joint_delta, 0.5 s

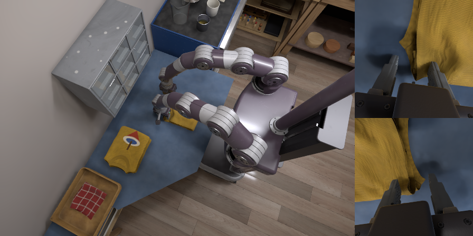R joints -14 78 5 61 4 41 -81, 534 -64 803, -9 2 -100, 100 3 -9, 50. L joints -13 62 39 45 3 35 -77, 512 74 783, -3 -3 -100, -100 -4 3, 53. Torso joints 781. Base. Camera 260 427 1957, 13 -30 -94, -91 -41 0

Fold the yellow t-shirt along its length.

R505583463404507593494500 L508573434448517602481500
